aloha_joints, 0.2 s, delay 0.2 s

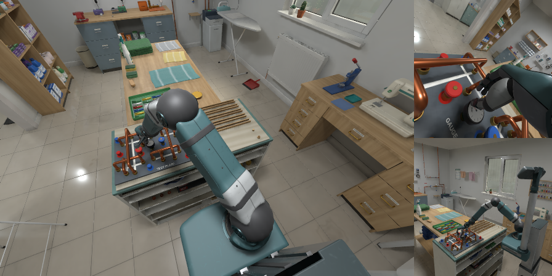R joints -25 45 98 -7 0, 643 285 97, 12 6 -99, 90 41 13, 21, tips 19 26 126, 24 62 125, 6 62 125. Torso joints 727. Base. Head -21 51. Camera 9 145 792, 59 -22 -78, -35 -94 0
[-0.431, 0.779, 1.709, -0.125, -0.001, 0.22, 0.019, 0.026, 0.126, 0.024, 0.062, 0.125, 0.006, 0.062, 0.125, 0.727, 0.000, 0.000, 0.000, -0.360, 0.896]

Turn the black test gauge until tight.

[-0.412, 0.802, 1.684, -0.124, 0.003, 0.18, 0.016, 0.030, 0.125, 0.024, 0.062, 0.125, 0.006, 0.063, 0.125, 0.726, 0.000, 0.000, 0.000, -0.360, 0.896]
